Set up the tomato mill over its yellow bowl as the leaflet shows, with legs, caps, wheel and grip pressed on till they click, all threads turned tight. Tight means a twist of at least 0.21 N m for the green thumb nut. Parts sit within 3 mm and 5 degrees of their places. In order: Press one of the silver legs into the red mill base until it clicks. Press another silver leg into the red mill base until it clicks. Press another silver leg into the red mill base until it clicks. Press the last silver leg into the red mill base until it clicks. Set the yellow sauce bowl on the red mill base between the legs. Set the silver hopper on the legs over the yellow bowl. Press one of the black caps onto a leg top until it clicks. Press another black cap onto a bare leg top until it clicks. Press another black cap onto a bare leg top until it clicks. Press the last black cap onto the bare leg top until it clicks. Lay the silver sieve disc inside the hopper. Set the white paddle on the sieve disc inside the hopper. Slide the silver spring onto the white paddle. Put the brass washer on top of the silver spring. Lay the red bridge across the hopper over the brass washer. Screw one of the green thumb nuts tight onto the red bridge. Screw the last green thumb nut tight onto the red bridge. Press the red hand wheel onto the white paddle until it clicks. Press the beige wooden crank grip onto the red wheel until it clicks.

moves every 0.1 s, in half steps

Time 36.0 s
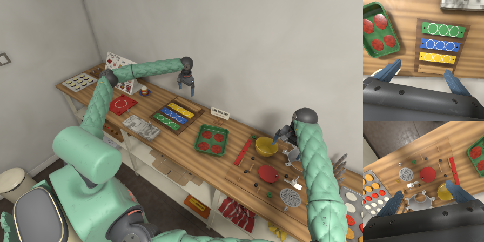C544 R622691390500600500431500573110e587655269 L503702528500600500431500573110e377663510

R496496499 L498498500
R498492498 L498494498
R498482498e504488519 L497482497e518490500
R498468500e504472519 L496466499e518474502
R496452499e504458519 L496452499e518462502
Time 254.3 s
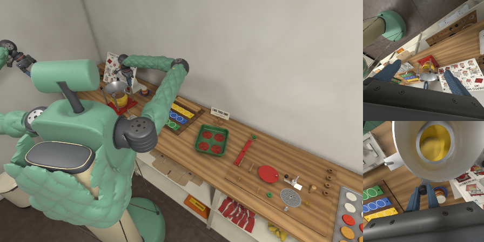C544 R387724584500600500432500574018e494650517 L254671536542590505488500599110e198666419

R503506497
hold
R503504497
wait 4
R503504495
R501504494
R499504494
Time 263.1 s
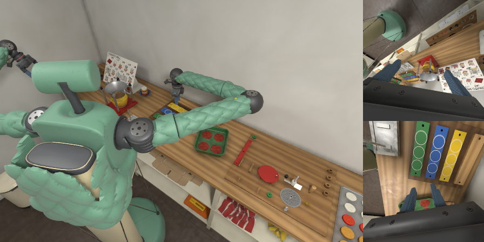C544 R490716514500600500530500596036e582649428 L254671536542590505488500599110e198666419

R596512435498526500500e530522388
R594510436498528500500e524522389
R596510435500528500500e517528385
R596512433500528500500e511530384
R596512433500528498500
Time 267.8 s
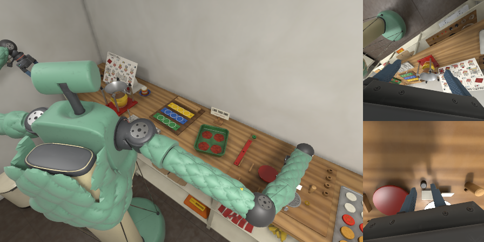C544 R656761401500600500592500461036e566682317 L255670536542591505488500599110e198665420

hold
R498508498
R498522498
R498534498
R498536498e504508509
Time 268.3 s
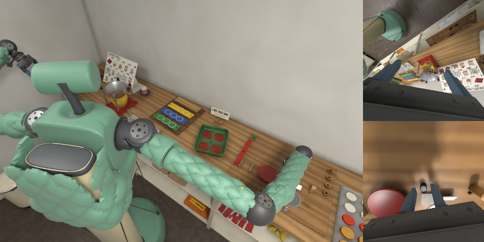C544 R656767401500600500592500461036e566682318 L255670536542591505488500599110e198665420

R498528498e503510507
R498516498
R498506500
hold
hold
R498496498500502500464
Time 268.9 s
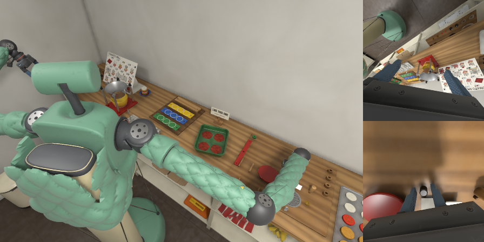C544 R656771401500600500592500461036e567683319 L255670536542591505488500599110e198665420

hold
hold
hold
hold
hold
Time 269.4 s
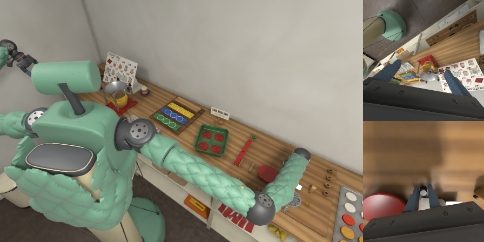C544 R656771401500600500592500460018e567683319 L255670536542591505488500599110e198665420

hold
hold
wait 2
R498482498
R498462500
R494438501e496494491
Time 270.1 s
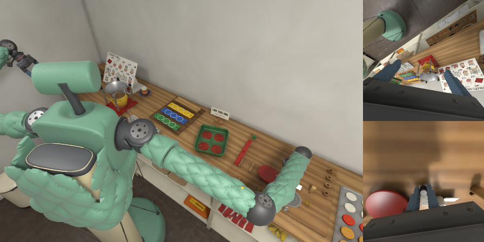C544 R656766401500600500592500460018e566682318 L255670536542591505488500599110e198665420

R487422503500498500500e493494486
R464420517500490500500e490490481
R438424534500482500500e488488479
R418442548500476500500e490490481
R407462552500474500500e491498486
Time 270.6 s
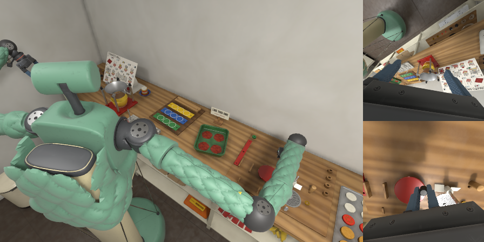C544 R645749408501600500596499471018e563680313 L255671535542591505488500599110e198665420

R403472553500474502500e492498488
R402472555500474502500e497496495
R400474556500472502500e500492498
R403474553502472502500e502492500
R402474555502472502500e505494505
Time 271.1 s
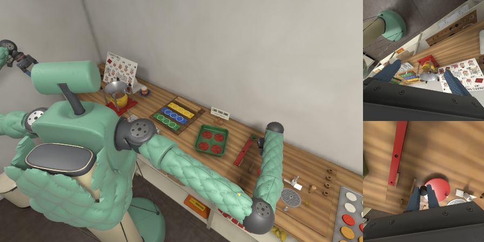C544 R617742424500600500600500498018e562678311 L255671536542591505488500599110e198665420

R404474555500474500500e508496510
R402474555500474500500e511496515
R400474554500474502500e514498519
R403474553502474502500e517494524
R403476553502474502500e521492533
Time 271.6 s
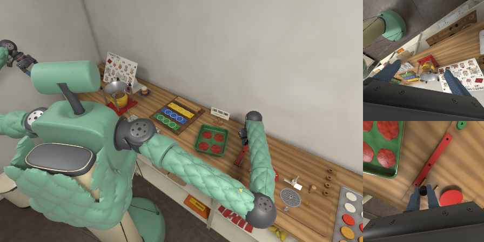C544 R591736439501600500598499522018e565677315 L255671536542591505488500599110e198665420

R403478553500474500500e525488536
R401480552500474500500e527492545
R399482552500474502500e530490549
R401484550500474502500e531490554
R403484551500474500500e534484561
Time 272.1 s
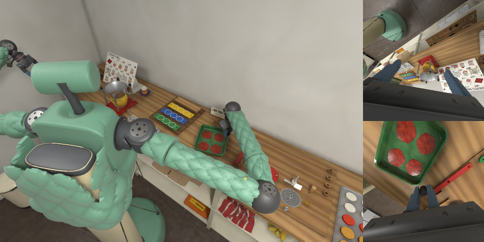C544 R565731453501600499590499545018e572675326 L255671536542591505488500599110e198665420

R403484551502476500500e534480569
R399486550502474502500e536478581
R399486550500472502500e537482586
R401486550500472502500e537478596
R401482552502472500500e535470604
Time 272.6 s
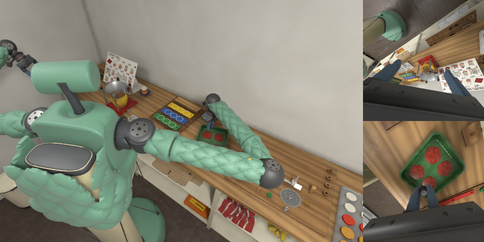C544 R538728467501600500576500565018e581669347 L255671536542591505488500599110e198665420

R402488548500474500500e532472609
R399482550500474502500e527470620
R402486548500474502500
R402486548502474500500
R400484548502474500500
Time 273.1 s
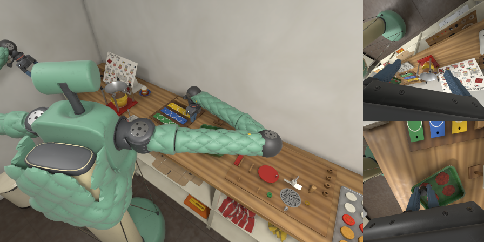C544 R511724481501600500558499581018e587662377 L255671536542591505488500599110e198665420

R398484547500474502500
R400484546500474502500e493460644
R402486546500474500500e485458646
R402484546502472500500e475462646
R400484548502472502500e467466644
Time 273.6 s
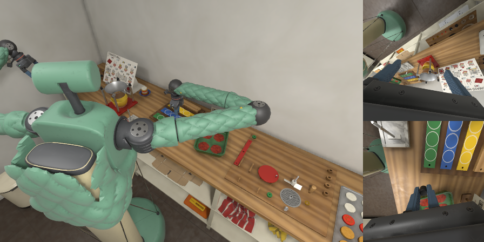C544 R484720494501600500536499593018e585652415 L254671536542590505488500599110e198666420

R400484546500472502500e456468646
R402486544500472502500e450472638
R402484546502474500500e442476635
R402484546502474500500e435478631
R402486544500474502500e428476624
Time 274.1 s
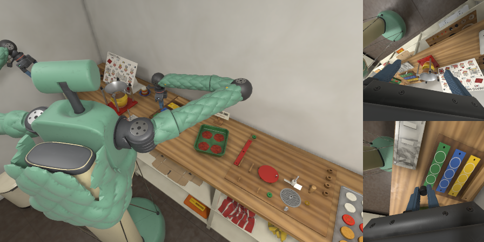C544 R457717507501600500512500599018e572644451 L254671536542590505488500599110e198665419

R400484544500474502500
R399486544502474500500
R399488544502474500500e415488609
R400490546502474502500e413490600
R400492544500474502500e408492595
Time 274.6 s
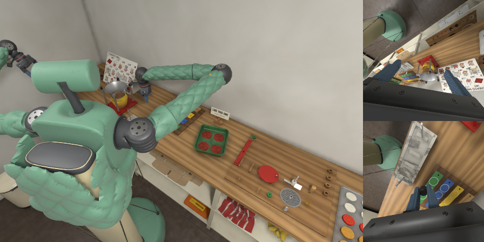C544 R432714519501600500490500599018e551639479 L254671536542590505488500599110e198666419

R401494542500474500500
R401496542502474500500
R397496543502474502500
R397496543502474502500e396504574
R399496542502472500500e395502567
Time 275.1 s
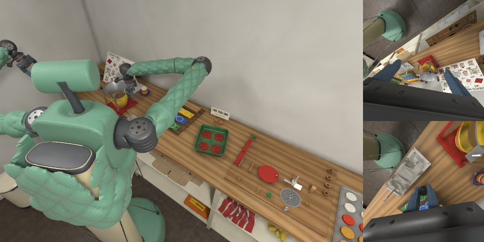C544 R402714532500600500464500593018e526638500 L254671536542590505488500599110e198666419

R401496542502472500500e397508562
R401496542500472500500e394508557
R401496540500472500500
R401494540502472502500
R404496539502472502500
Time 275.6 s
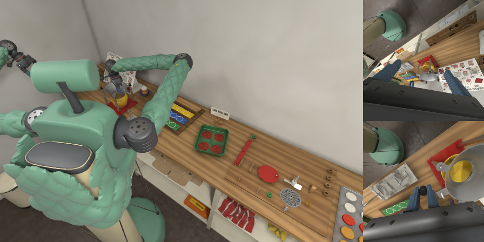C544 R375714544500600500441500580018e499640514 L254671536542590505488500599110e198666419

R415498535502476500500
R426502529502482500500
R455510517
R480518506
R498512502
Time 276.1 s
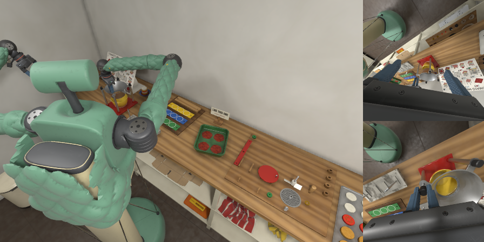C544 R361717550500600500432500574018e483643519 L254671536542590505488500599110e198666419

R502502498
hold
hold
hold
hold
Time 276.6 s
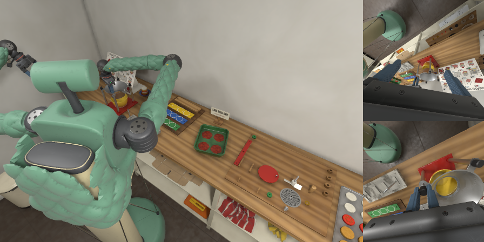C544 R361717550500600501432500574018e483643519 L254671536542590505488500599110e198666419

R505496497
hold
R505496497
hold
hold
hold
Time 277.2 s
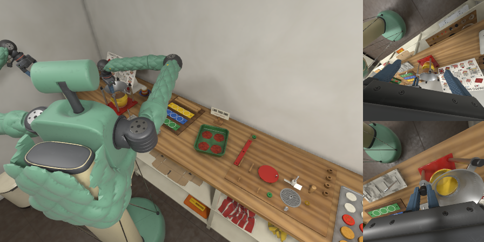C544 R361717550500600501432500574018e483643519 L254671536542590505488500599110e198666419

R503500497
R503504497
R503508497
R501508496
R501510496
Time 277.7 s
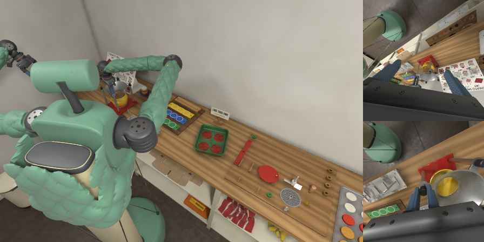C544 R361719550500600501432500574018e483644519 L254671536542590505488500599110e198666419

R502510498500498500500
R502508498
R503506497
R501504496
R501504496
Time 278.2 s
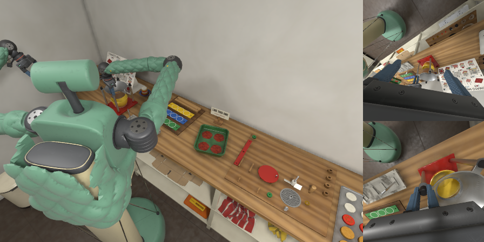C544 R361722550500600500432500573018e483646520 L254671536542590505488500599110e198666419

R503504497
R503506497
R502510498
R500508498
R500504498
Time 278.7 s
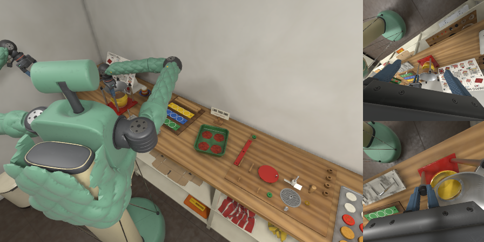C544 R361724550500600500432500573018e483647520 L254671536542590505488500599110e198666419

R503500497
hold
hold
R500500498
R500506498e483506504
R500512498
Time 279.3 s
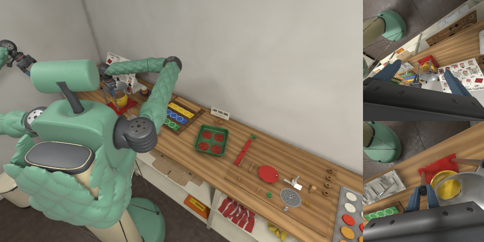C544 R361724550500600501432500573018e483647520 L254671536542590505488500599110e198666419

R503518497
R503524497
hold
hold
R501512496
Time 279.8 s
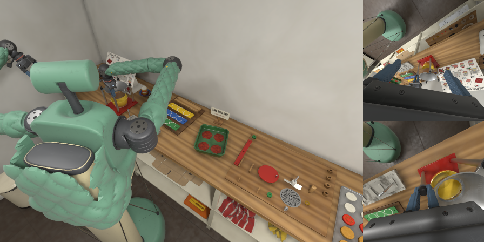C544 R361725550500600501432499573018e483647520 L254671535542590505488500599110e198665419

R501502496498500500518
R501500496
hold
R501498496
hold
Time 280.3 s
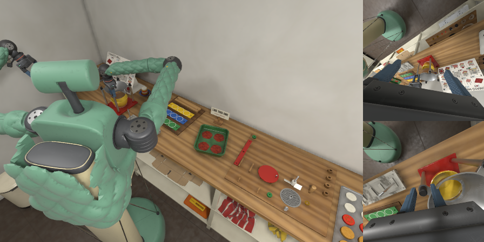C544 R361725550500600500432500573036e483647520 L254671536542590505488500599110e198666419

hold
hold
hold
hold
R502482498
R503464497
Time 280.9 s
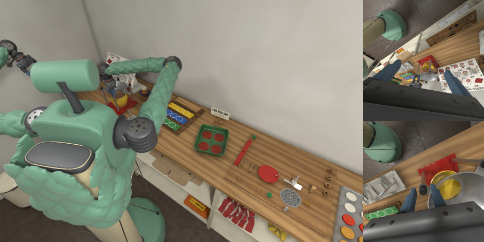C544 R361723550500600500432500573036e483647520 L254671536542590505488500599110e198666419

R505440495
R514428491
R549444480502504500500
R585470467500506500500
R607492460500506500500e590496470
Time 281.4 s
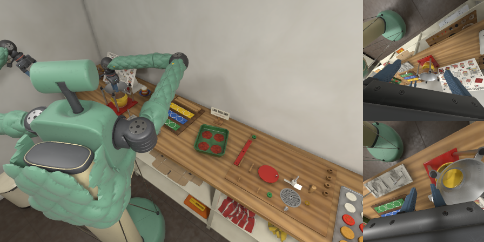C544 R373711545500600501434500575036e493640516 L254671536542590505488500599110e198666419

R609500460500506500500e591498466
R611504459500506500500e594502461
R605504459498506500500e588508460
R603504459498506500500e587508455
R603504457498506500500e584506451
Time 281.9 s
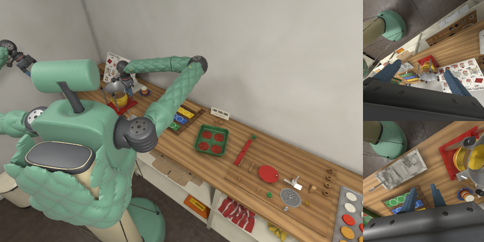C544 R402712535500600500438499578036e520639504 L254671536542590505488500599110e198665419

R608504456500506500500
R608504456500506500500
R608504456500506500500
R604504455498506498500e578508433
R604504453498506498500e580508425
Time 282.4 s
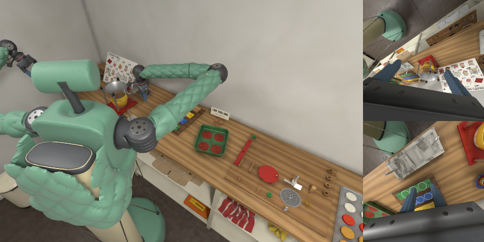C544 R430714523500600500442500582036e546641484 L255671536542590505488500599110e198665419

R603504451500506500500e579512417
R605508449500506500500e579514409
R603510451500506500500e569514408
R605512449498506500500
R603514449498506500500
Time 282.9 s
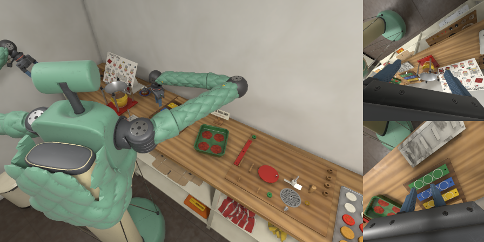C544 R454716512500600500447499585036e568644457 L254671536542590505488500599110e198666419

R601516448
R597514447500504498500e554520391
R598514443500506498500e547520385
R600514444500508500500e543524376
R601516442500506500500
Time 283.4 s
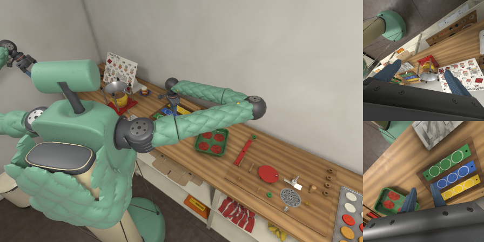C544 R483721496499600500452499588036e583651424 L254671536542590505488500599110e198665419

R598516443500506500500
R601518442500506500500
R598516443500506498500
R596514443498506498500
R597514441498506500500
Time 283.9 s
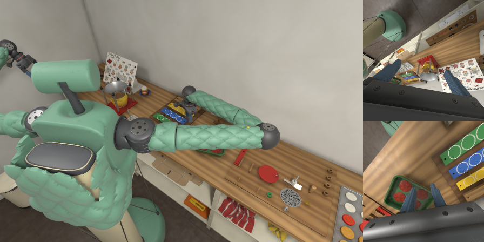C544 R509726481500600500456500590036e588660386 L254671536542590505488500599110e198665419

R597514441500506500500
R597516439500506500500e482528375
R597518437500506500500e478530376
R596516437500506498500e472530385
R594516434500506498500e466524390
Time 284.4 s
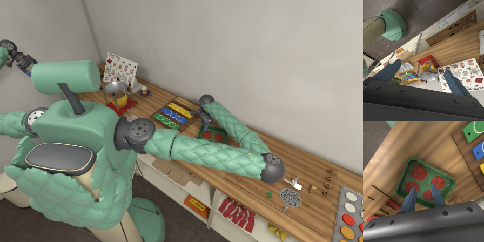C544 R534730465500600501461500592036e583667351 L255671536542590505488500599110e198665420

R594516434500506500500e463520396
R592516434500506500500e461516404
R592514436500506498500e461512416
R592516436500506498500e460512422
R592516436500506500500e460510428
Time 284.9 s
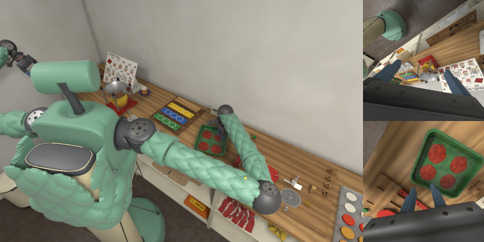C544 R559735448500600501466499594036e571672324 L255671536542590505488500599110e198665420

R590516435498506500500e464508439
R590516432498506500500e463510443
R591516430500506498500e461506443
R589516429500506498500e464504449
R589516427500506500500e467502456
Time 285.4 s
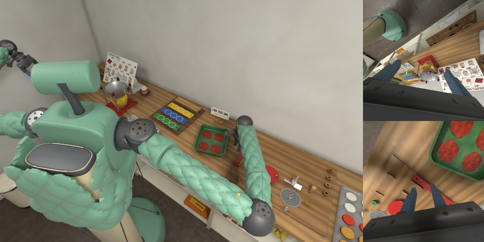C544 R580739432500600500471500596036e560674308 L255671536542590505488500599110e198665420

R589518427500506500500e468502458
R587520427500506498500e471504465
R585522426500506498500e474504470
R583522428500506500500e480500477
R584522426498506500500e482502480
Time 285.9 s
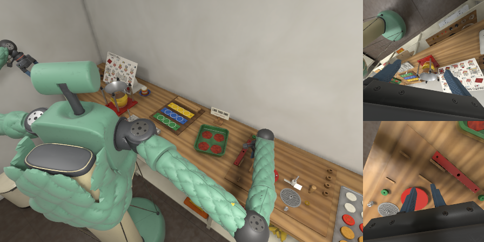C544 R605746411499600501477499597036e553675299 L255671536542590505488500599110e198665420

R581522427498506498500e485504484
R584522424500506498500e486504487
R584524422500506500500e490504490
R580522423500506500500e491506492
R580524423500506498500e497506497
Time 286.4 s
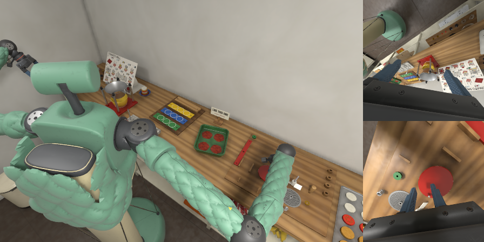C544 R625752393499600500482500598036e549677295 L255671536542590505488500599110e198665420

R580526423500506498500e498508500
R578528423500506500500e503508505
R575530426500506500500e507504508
R565528434498506498500e508510510
R550522447498504498500
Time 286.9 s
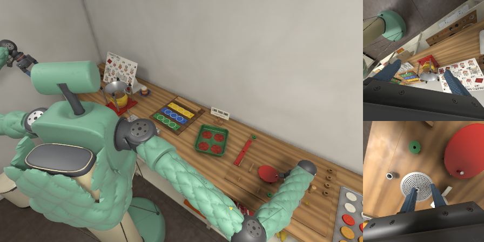C544 R646760373500600500487500599036e550679296 L255670536542591505488500599110e198665420

R535516462
R522510476
R508500490500502498500
hold
R498496500500500500500
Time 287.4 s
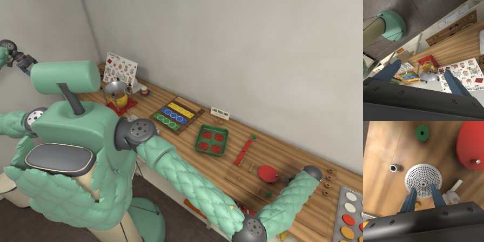C544 R651762368500600500489500599036e551679297 L255671536542591505488500599110e198665420

hold
R500500500
R498508498
R498518498
R498526498e501516504
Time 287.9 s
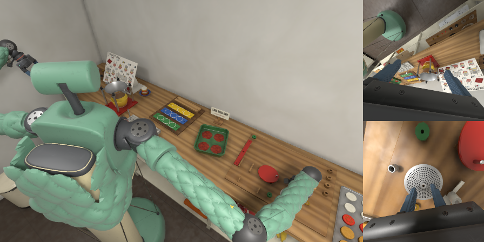C544 R651765368500600500488500599036e551679298 L255671536542591505488500599110e198665420

R498530500
R498524500
R498516498
hold
R498500498
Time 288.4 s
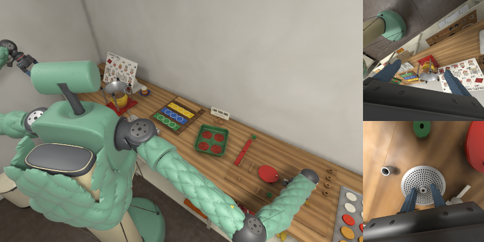C544 R650770368500600500488500599036e552682299 L255671536542591505488500599110e198665420

R498498498500500500464
hold
hold
R500496500
hold
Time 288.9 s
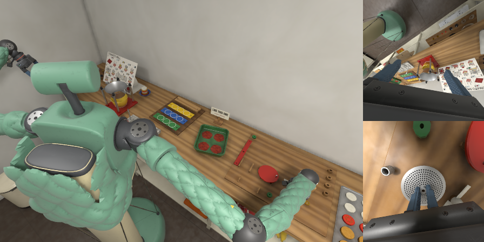C544 R651771369500600500488500599015e552682299 L255671536542591505488500599110e198665420

hold
hold
hold
R497496497
R495496497
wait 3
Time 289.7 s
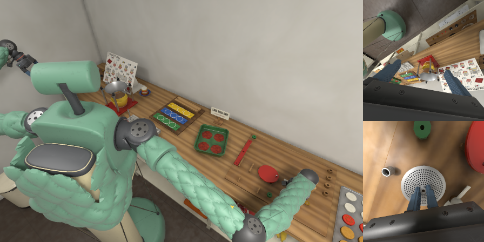C544 R650770368500600500488500599015e551682298 L255671536542591505488500599110e198665420

R498482500
R498464500e493496492
R496440499e490488488
R491424504e492482488
R473414523500498500500e491474486
